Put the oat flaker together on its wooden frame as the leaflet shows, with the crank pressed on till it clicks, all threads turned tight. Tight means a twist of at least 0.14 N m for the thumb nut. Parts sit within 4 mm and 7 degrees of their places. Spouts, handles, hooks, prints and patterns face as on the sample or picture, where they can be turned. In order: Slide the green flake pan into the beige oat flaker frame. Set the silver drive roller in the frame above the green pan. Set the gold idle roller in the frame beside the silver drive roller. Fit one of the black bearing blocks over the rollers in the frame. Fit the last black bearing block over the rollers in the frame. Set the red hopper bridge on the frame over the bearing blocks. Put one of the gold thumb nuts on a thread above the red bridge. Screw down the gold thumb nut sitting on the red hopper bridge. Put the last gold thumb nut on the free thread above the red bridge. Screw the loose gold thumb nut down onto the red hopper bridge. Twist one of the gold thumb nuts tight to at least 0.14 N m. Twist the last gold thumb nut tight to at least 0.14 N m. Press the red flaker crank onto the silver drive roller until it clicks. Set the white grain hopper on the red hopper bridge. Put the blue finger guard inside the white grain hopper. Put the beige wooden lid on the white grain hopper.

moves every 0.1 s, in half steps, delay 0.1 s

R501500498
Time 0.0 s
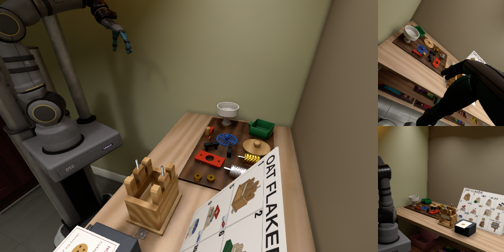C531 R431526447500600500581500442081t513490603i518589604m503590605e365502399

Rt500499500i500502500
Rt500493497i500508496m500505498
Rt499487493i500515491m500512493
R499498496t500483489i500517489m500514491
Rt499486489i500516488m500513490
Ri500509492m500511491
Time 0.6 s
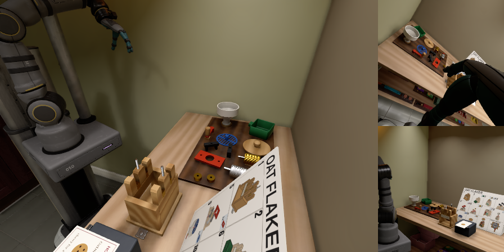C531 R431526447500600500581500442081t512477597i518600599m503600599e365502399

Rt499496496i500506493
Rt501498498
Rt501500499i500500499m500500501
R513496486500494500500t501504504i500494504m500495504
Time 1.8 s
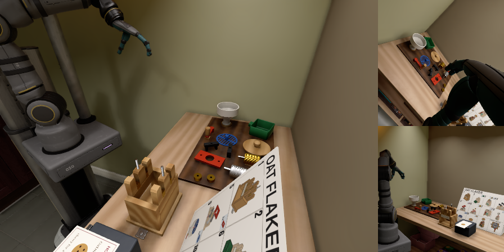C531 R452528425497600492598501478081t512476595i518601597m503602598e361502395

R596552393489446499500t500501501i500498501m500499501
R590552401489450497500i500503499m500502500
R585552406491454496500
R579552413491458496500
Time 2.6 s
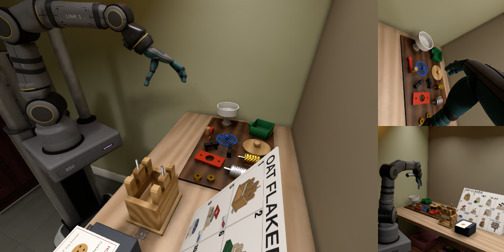C531 R483546392506598481594500534081t512478597i518601597m503601599e378502396

R571564421493464496500
R567566424494468495500
R558562433494476495500
R544554450497486497500
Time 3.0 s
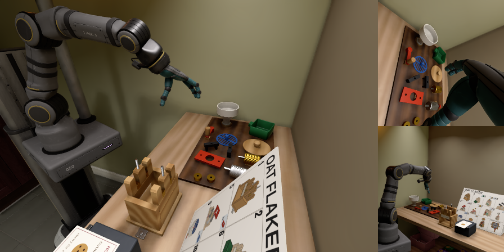C531 R495557379512597479585501553081t512478597i518601597m503601599e395506396

R530542466
R519530478e530516497
R513520486
R506512492
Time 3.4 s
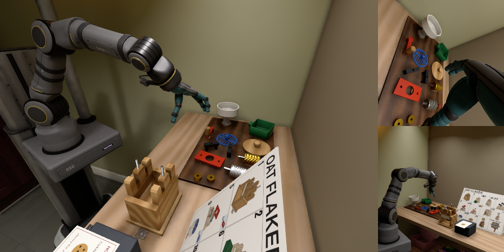C531 R502565371515597479581501559081t512478597i518601597m503601599e404511394

hold
hold
R499498498
hold
hold
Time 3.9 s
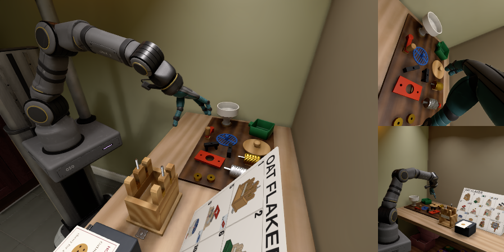C531 R503567371515597479581500558081t512478597i518601597m503601599e405511394

B504503504
B513509514
B524519527
B535528538
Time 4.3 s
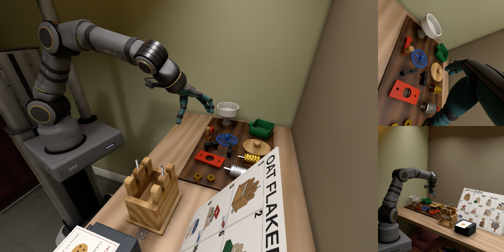C531 R507567374516597479580500561081t512478597i518601597m503601599e408511395

B542534546
B545536551
B545536550
B541532545
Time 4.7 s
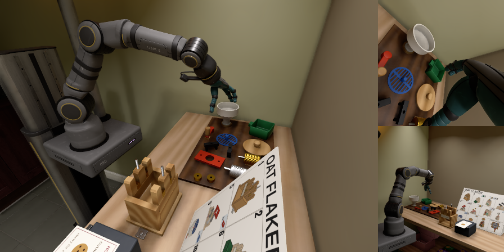C531 R533567397518597481570500571081t512478597i518601597m503601599e430511403

B533526537
B522518525
B510508512
hold
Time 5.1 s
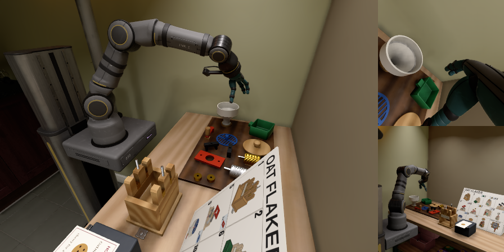C531 R550567415519597483563501577081t512478597i518601597m503601599e448511412

hold
hold
hold
hold
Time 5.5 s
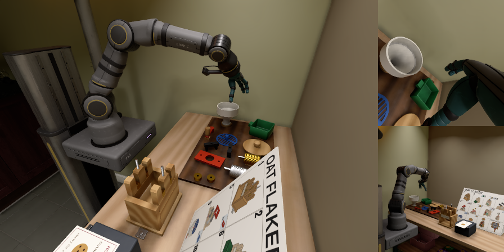C531 R549567415520597483563500577081t512478597i518601597m503601599e449511412

hold
E499501
E484507
E455519
E420533
E394544
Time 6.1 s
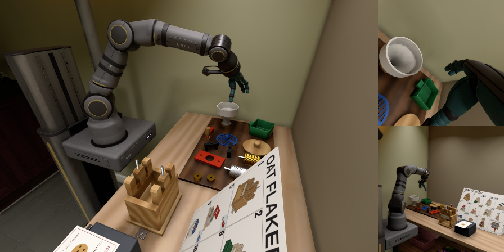C531 R549567415520597483563500577081t512478597i518601597m503601599e449511412

E386547
E399542
E430529
hold
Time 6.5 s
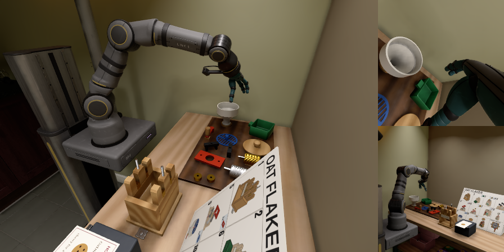C531 R549567415520597483563500577081t512478597i518601597m503601599e449511412

hold
hold
hold
hold
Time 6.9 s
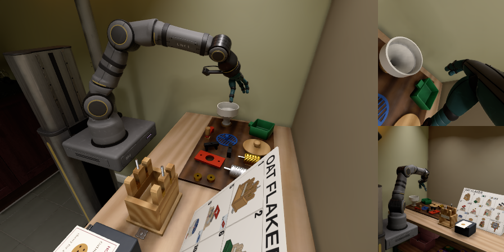C531 R549567415520597483563500577081t512478597i518601597m503601599e449511412

hold
R520508503
R543516507
R570532512
R585546515
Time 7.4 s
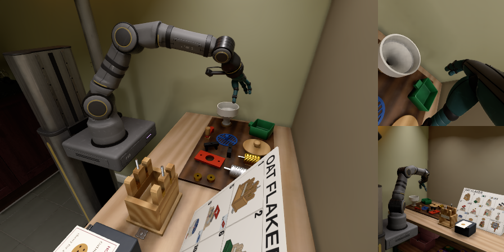C531 R554569416520597483563501577081t512478597i518601597m503601599e452513413

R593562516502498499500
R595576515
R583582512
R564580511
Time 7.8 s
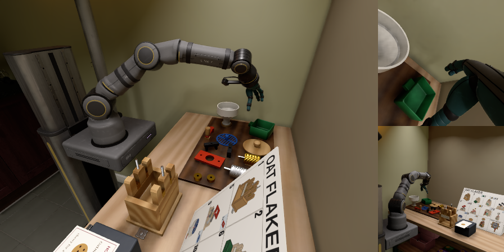C531 R570580419519597483563501578081t512478597i518601597m503601599e467528413

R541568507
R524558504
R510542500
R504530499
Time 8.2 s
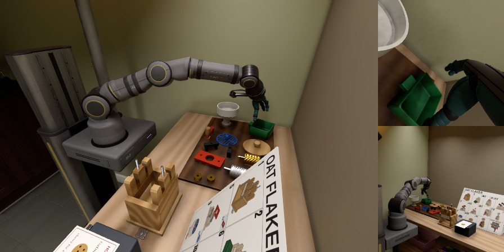C531 R577592420520597484563500578081t512478597i518601597m503601599e475542411

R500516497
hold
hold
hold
